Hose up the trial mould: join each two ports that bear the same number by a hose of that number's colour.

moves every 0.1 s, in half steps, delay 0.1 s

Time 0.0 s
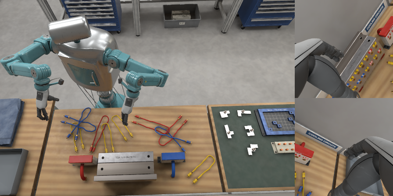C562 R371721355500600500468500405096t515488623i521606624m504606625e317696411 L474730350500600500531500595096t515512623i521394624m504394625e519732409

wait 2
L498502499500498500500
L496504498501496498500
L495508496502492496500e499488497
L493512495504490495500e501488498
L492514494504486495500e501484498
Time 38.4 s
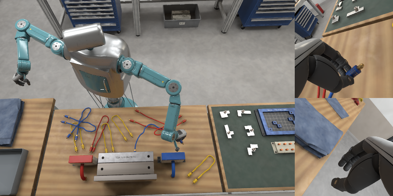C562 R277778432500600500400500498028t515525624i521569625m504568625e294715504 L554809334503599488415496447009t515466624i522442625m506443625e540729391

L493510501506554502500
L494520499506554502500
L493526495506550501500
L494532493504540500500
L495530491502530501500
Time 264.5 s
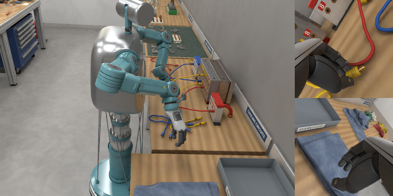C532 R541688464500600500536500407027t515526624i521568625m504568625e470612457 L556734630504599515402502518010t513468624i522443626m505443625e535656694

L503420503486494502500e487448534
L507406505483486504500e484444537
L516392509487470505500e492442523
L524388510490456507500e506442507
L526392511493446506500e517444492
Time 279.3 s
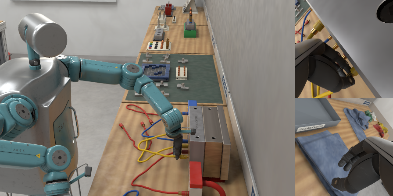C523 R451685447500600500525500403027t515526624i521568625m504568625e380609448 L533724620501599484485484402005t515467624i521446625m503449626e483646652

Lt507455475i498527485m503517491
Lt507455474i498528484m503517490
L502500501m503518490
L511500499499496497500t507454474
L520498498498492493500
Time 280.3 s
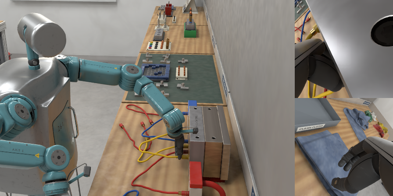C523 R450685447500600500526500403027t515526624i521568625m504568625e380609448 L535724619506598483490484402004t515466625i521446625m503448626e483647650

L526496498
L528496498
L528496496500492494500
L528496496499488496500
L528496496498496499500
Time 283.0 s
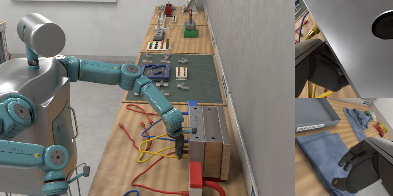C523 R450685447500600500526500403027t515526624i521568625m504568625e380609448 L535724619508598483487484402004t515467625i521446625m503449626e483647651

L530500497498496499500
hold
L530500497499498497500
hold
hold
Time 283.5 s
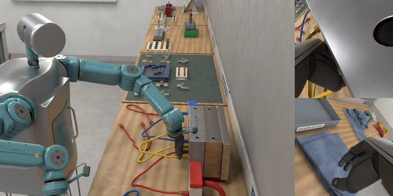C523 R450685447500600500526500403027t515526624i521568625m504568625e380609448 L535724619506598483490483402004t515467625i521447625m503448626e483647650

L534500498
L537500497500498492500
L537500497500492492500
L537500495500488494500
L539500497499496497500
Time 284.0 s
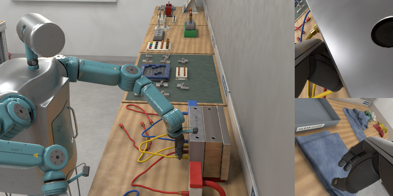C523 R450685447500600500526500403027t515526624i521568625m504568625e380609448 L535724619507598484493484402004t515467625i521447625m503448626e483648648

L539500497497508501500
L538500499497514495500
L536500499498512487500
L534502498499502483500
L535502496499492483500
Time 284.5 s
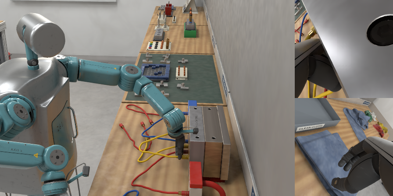C523 R450685447500600500526500403027t515526624i521568625m504568625e380609448 L535724620505598483486484402004t514467625i520446625m503448626e483647651

L537500497499490491500
L537500497498496499500
Le505494478
L537500497
hold
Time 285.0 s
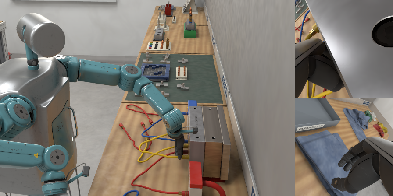C523 R450685447500600500526500403027t515526624i521568625m504568625e380609448 L535724619506598483490484402004t514467625i520447625m503448626e483647650

hold
L526500498499498496500
L513500498501498498500
L503502499
L496502501502500501500
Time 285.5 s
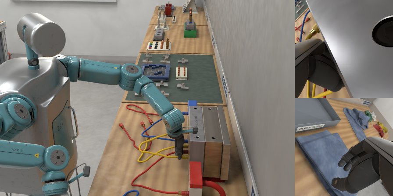C523 R450685447500600500525500403027t515526624i521568625m504568625e380609448 L535724619506598483490484402004t515467625i521446625m503448626e483646651

L494502500
hold
Lt506457477i498526486m502518490
Lt507454474i497528485m502519489
Lt506455475
L498502499t505464484i499519491m501511493
L498496499t501488495i499500497m500495497
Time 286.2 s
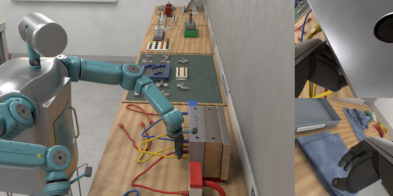C523 R451685447500600500525500403027t515526624i521568625m504568625e380609448 L535724620506599484490485402004t515467625i521447625m504448627e483646651

L494480500t500506500i500487500m500486498
L487460500502500501500t500510500i501485500m501484499
L480442502504500499500t500512501i502486501m501486500
L473436500509500499500t500506500i501494500m500494500
L464424501513500500500i501500500m500499500e501452517
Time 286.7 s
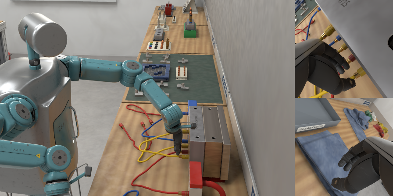C523 R451685447500600500526500403027t515526624i521568625m504568625e380609448 L532715620506599486490487401030t515475625i521430625m504430625e483641655

L454414500515500498500i500502500m500502500e502446513
L449416501515500498500e501452511
L451432504515500500500e497452510
L455460503e496454507
L457486503e496466505
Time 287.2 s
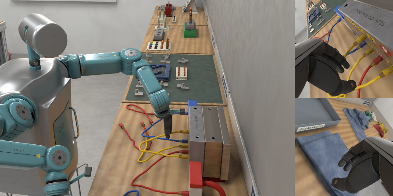C523 R451685447500600500526500403027t515526624i521568625m504568625e380609448 L520695621508600498490499401029t515475624i521432625m504432625e483627658

L472500502e498486506
Le500496500
hold
hold
B500500499
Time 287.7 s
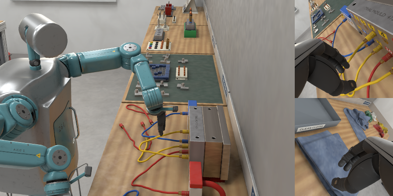C523 R451685447500600500525500403027t515526624i521568625m504568625e380609448 L515695621508600499490500401028t515475624i521432625m504432625e482625659

B497500489
B493500473
B489499456
B487499445
B486499442
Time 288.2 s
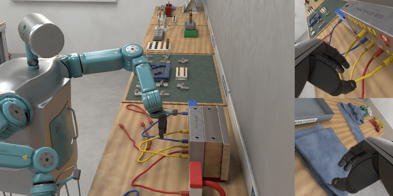C523 R435685442500600500516500401027t515526624i521568625m504568625e361609451 L516695609507600498480500402028t515475624i521432625m504432625e487625648

B487500447
B490500459
B495500477
hold
hold
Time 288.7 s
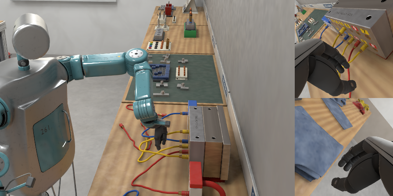C523 R408685438500600500501500400027t515526624i521568625m504568625e340609456 L513695591507600497466500406028t515475624i521432625m504432625e491625636

hold
hold
hold
hold
hold
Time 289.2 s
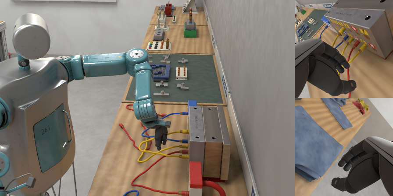C523 R409685438500600500501500400027t515526624i521568625m504568625e341609456 L514695591507600497466500406028t515475624i521432625m504432625e491625636

hold
hold
L497500529500506500500
L495500563500512500500
L493502596500516500500
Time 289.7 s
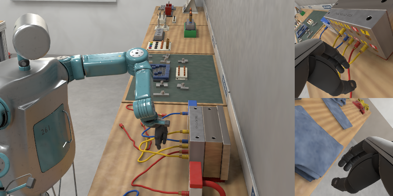C523 R409685438500600500501500400027t515526624i521568625m504568625e341609456 L513695597507600497462500407028t515475624i521432625m504432625e490625643

L492502615500520500500
L492500621500522500500e456490629
L489502622502522501500e444490627
L489502622502522501500
L491500625502522501500
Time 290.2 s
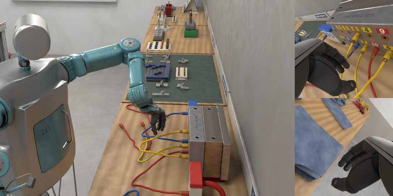C523 R409685438500600500501500400027t515526624i521568625m504568625e341610456 L511695629507600496445500416028t515475624i521432625m504432625e477624676

L491500625500522500500
L489502622500522500500
L491502623502522501500
L491502625502522501500
L491502625501522498500e356546554
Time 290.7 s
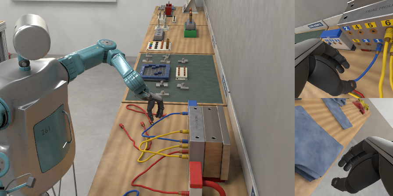C523 R409685438500600500501500400027t515526624i521568625m504568625e341610456 L509695661505600495429500430028t515475624i521432625m504432625e444635703

L490502627501522498500e364540533
L490502627503522499500
L491502625502522501500
L491502623502522501500
L491502623501522498500e438510498
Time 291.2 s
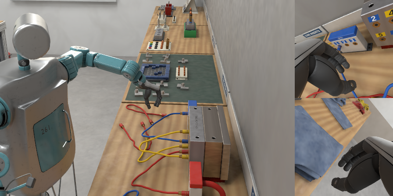C523 R409685438500600500501500400027t515526624i521568625m504568625e341609456 L507696694504600494416500445028t515475624i521432625m504432625e415642708

L489502622501522498500e455508497
L491500618501522498500e473500498
L492500608503520499500e492498500
L493500596503518499500
L496500589503518499500
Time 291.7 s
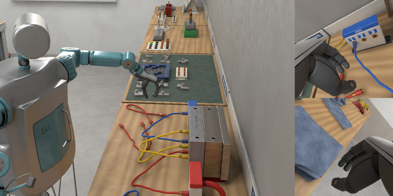C523 R409685438500600500501500400027t515526624i521568625m504568625e341609456 L505696724505600493408502461028t515475624i521432625m504432625e408642708

L495500584502518501500
L494500574502514501500
L497502558500510500500
L496502532500506500500
L499500510
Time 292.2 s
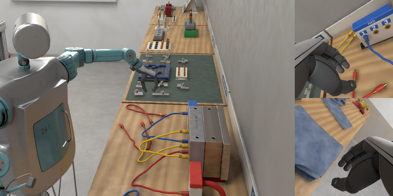C523 R409685438500600500501500400027t515526624i521568625m504568625e341609456 L504696741504600493404502472028t515475624i521432625m504432625e414642708

hold
hold
L500528500
L498556499498500499500e505522497
L499572497496500499500
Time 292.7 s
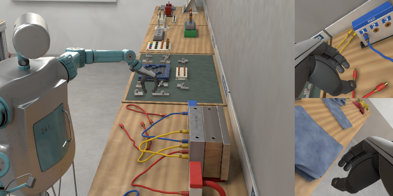C523 R409685438500600500501500400027t515526624i521568625m504568625e341609456 L504702741504600493404502472028t515475624i521432625m504432625e415644708

L501576496
L502576494
L502576494
L504576493
L504574493
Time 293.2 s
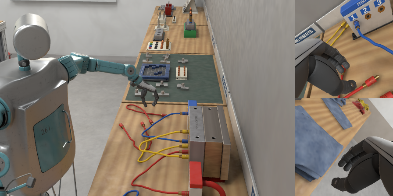C523 R409685438500600500501500400027t515526624i521568625m504568625e341610456 L504722739504600491404502472028t515475624i521432625m504432625e419650706

L504566495e517546484
L501560496e508574473
L502558494e509586463
L502556494e516576463
L504542495e517550472
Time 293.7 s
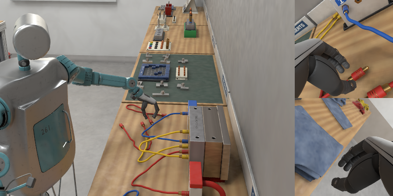C523 R409685438500600500501500400027t515526624i521568625m504568625e341609456 L505738738504600491404502472028t515475624i521432625m504432625e423668699

L503522497
hold
Lm500499501
Lt501491498i499506499m500502500
L500502500t502477493i499515496m500507498
Lt504465486i499523492m500512496
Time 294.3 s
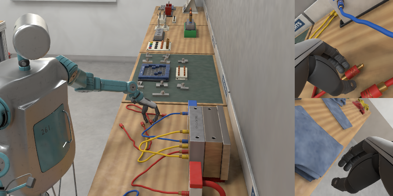C523 R409685438500600500501500400027t515526624i521568625m504568625e341609456 L505741737504600492404502472022t515471623i521435625m504433625e425670697

Lt504468485i499522491m500512495
L500502500i499524490m500509497
Lt504471486m501509497
L500504500t504471486i502526489m501509497
L500508500
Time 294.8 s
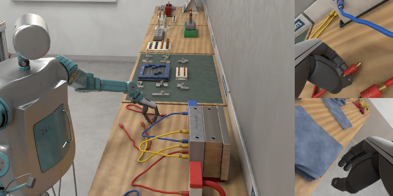C523 R409685438500600500501500400027t515526624i521568625m504568625e341609456 L505741737505600491404502472010t515463622i516437624m504440623e425671697

hold
Lt504469484i504525489
hold
hold
hold
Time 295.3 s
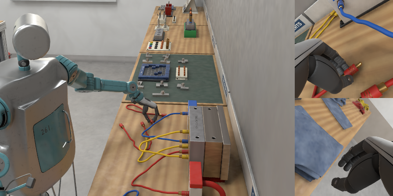C523 R409685438500600500501500400027t515526624i521568625m504568625e341609456 L505741738505600492404502472010t515464622i521438624m505440623e425671697

Lt505467483i499525489m500511496
L498498499
L497476501
L499452502
L500436500
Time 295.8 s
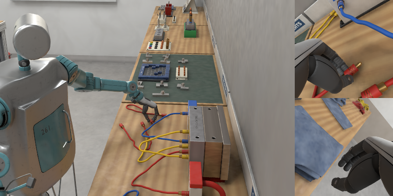C523 R409685438500600500501500400027t515526624i521568625m504568625e341610456 L505738738504600491404502472009t516464622i516438624m504441624e422668699

L499424497498500499500
L501412498497498501500
L501402496496498501500
L501394490493500502500e483464514
L498388485489500501500e488472511
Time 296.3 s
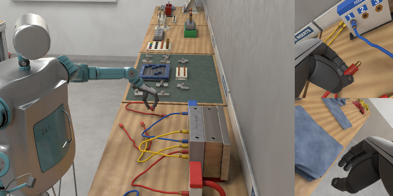C523 R409685438500600500501500400027t515526624i521568625m504568625e341609456 L505715737504599489404501471009t516464622i516438624m504442624e416658704

L499380483487498502500e495472509
L500374481485498502500
L500370479485498502500
L501372477485498502500
L501372477485498502500e525470506
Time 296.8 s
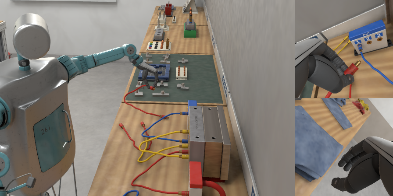C523 R409685438500600500501500400027t515526624i521568625m504568625e341609456 L505683731504597477405496469009t517464622i516438624m504442623e417649707

L498374479485498502500
L498374479483498501500
L501372477483498501500
L501372477485496502500
L499374475485496502500
